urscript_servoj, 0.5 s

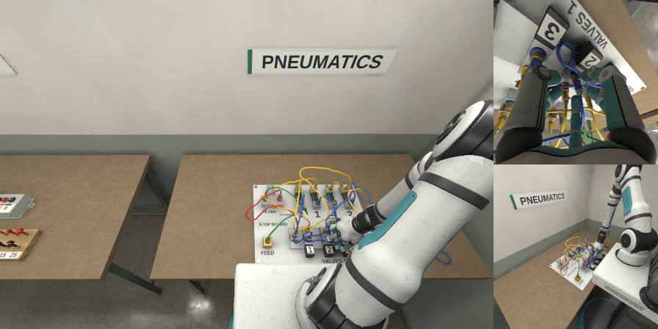R joints 44 34 136 42 22 -161, 329 -172 94, 9 25 -96, 22 94 27, 39, tips 0 -28 147, 26 -8 147, 16 23 147, -16 22 146, -31 -10 147. Torso joints 842. Base. Camera 18 184 933, 64 0 -77, 0 -100 0
servoj([0.7649, 0.5995, 2.3671, 0.7339, 0.3788, -2.8084])
rq_move(192)
set_thumb([0.000, -0.028, 0.147])
set_index([0.026, -0.008, 0.147])
set_middle([0.016, 0.023, 0.147])
set_ring([-0.016, 0.022, 0.146])
set_little([-0.031, -0.010, 0.147])
set_torso([0.842])
set_base([0.000, 0.000, 0.0000])

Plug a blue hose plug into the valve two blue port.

servoj([0.8072, 0.3717, 2.3560, 0.3830, 0.5714, -2.2309])
rq_move(167)
set_thumb([0.000, -0.033, 0.147])
set_index([0.031, -0.010, 0.147])
set_middle([0.019, 0.026, 0.147])
set_ring([-0.022, 0.033, 0.147])
set_little([-0.032, -0.010, 0.147])
set_base([0.000, 0.000, 0.0002])
